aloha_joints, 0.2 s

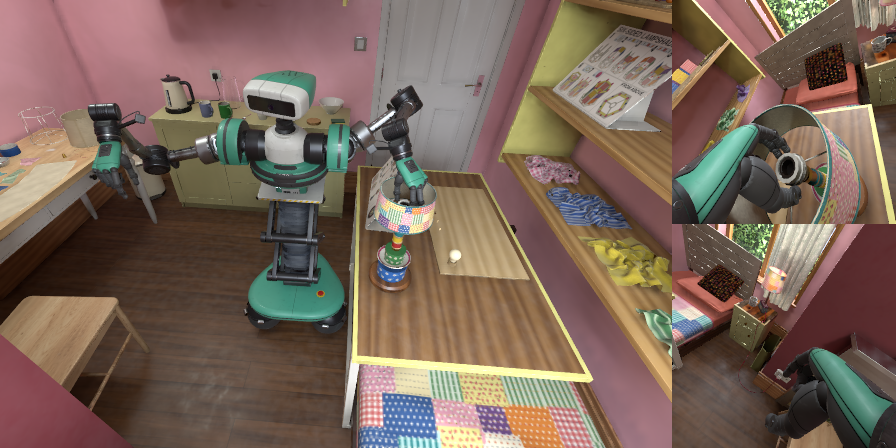R joints 38 72 21 108 88 -104 16, 416 -411 1149, 0 17 -99, 100 10 2, 39, tips 15 10 125, 15 83 126, 6 44 74, -10 40 66, -21 39 59. L joints 46 131 -16 126 100 -71 58, 378 424 1127, -1 1 -100, -81 -59 0, 48, tips 15 -14 125, 24 -77 126, 7 -77 125, -10 -43 56, -22 -42 51. Torso joints 215. Base. Camera 1189 236 1705, -77 -2 -64, -6 100 3
[0.807, 2.283, -0.287, 2.194, 1.753, -1.233, 1.006, 0.50, 0.015, -0.014, 0.125, 0.024, -0.077, 0.126, 0.007, -0.077, 0.125, -0.010, -0.043, 0.056, -0.022, -0.042, 0.051, 0.669, 1.262, 0.373, 1.886, 1.530, -1.823, 0.276, 0.40, 0.015, 0.010, 0.125, 0.015, 0.083, 0.126, 0.006, 0.044, 0.074, -0.010, 0.040, 0.066, -0.021, 0.039, 0.059, 0.215, 0.000, 0.000, 0.000]

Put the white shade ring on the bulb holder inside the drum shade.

[0.553, 2.317, -0.066, 2.154, 1.710, -1.477, 1.534, 0.49, 0.016, -0.015, 0.125, 0.024, -0.076, 0.125, 0.007, -0.076, 0.125, -0.011, -0.043, 0.056, -0.022, -0.042, 0.051, 0.675, 1.267, 0.368, 1.885, 1.535, -1.822, 0.279, 0.40, 0.015, 0.010, 0.125, 0.015, 0.084, 0.126, 0.006, 0.044, 0.074, -0.010, 0.040, 0.066, -0.021, 0.039, 0.059, 0.214, 0.000, 0.000, 0.000]
